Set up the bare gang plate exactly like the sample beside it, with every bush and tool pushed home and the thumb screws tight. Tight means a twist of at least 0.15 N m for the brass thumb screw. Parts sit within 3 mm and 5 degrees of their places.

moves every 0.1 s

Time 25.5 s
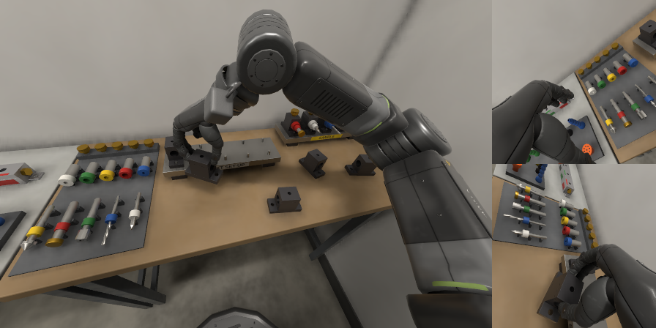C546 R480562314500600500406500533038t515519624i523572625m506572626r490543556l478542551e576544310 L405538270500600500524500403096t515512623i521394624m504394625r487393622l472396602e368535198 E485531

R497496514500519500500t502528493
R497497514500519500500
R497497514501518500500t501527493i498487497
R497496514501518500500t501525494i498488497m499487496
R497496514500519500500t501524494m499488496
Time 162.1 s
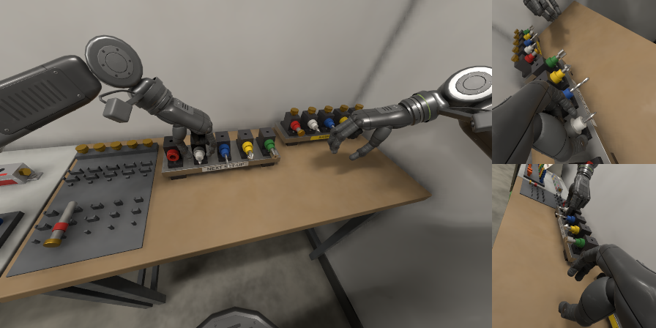C547 R568567328473596493406475522040t515519625i523574625m506575625r490540566l479539560e631553262 L475573327500600500402500479019t515477624i515429625m506456570r490459561l478460555e399543269 E485531

Lm500500502r500501505
Lt500499500m500500502l501501503
Lm500500502r500500502l500500502
Lm500500502r500500501l500500501
L499497499m500500502
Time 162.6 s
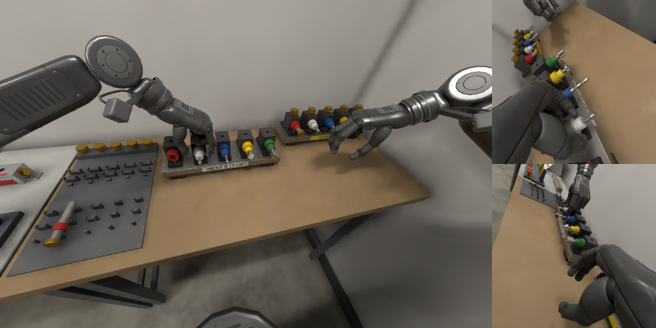C547 R568567328473596493406475522040t515519625i523574625m506575625r490540566l479539560e631553262 L475573327500600500402500479017t515476624i515430625m506457573r490460566l478461560e399543269 E485531

L500489497e502491500
L498481493t500499500
L488480486t500495499i500504499m500500499
L476486479t500499500i500501500m499500500
L466493474
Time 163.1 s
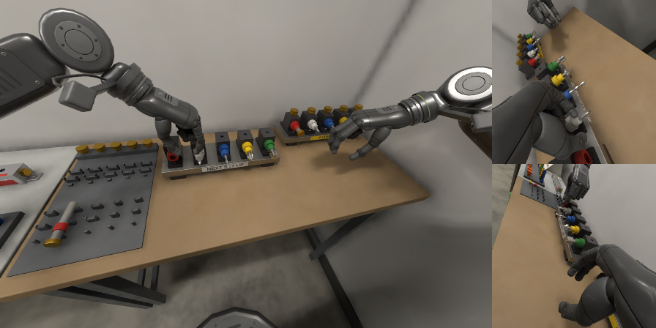C546 R568567329473596493406475522040t515519625i523574625m506575625r490540566l479539560e631553262 L469567322500600501402500479013t515473624i515433625m506457574r490460566l478461560e394540265 E485531

L460499471500499500500m500500501e468505470
L458502470e469505467
L457502469e471507465
L457502469499500500500e473506462
L458502470
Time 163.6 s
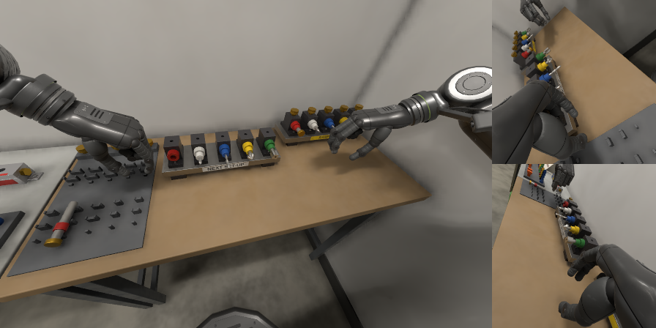C546 R568567329473596493406475522040t515519625i523574625m506575625r490540566l479539560e631553262 L447567306500600501403500478015t515474624i515431625m506457575r490460566l478461560e378543246 E485531

L458502470
L457502470499499500500
L458501470
L458503470
L462508473
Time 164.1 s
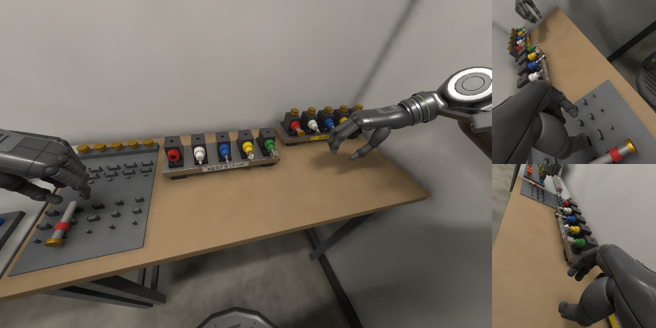C546 R568567329473596493406475522040t515519625i523574625m506575625r490540566l479539560e631553263 L423569289500600501403501476015t515474624i515431625m506457575r490460566l478461560e368548224 E485531

L467513476
L479516484
L489517492e498502485
L496512497
hold
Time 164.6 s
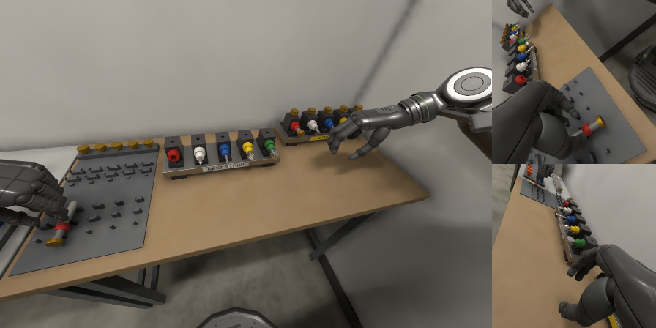C546 R568567329473596493406475522040t515519625i523574625m506575625r490540566l479539560e631553263 L415577284500600500403500477015t515474624i515431625m506457575r490460566l478461560e366550212 E485531

hold
hold
L500507500500499500500
L499516500500498501500
L499520499
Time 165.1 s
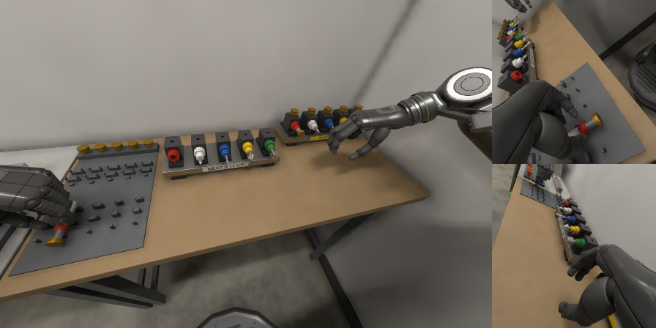C546 R568567329473596493406475522040t515519625i523574625m506575625r490540566l479539560e631553263 L414582284499600500403499475015t515474624i515431625m506457575r490460566l478461560e366551211 E485531

L500517499
L500510499
hold
hold
Lt500497500i499502500
Lt500495500i499504500
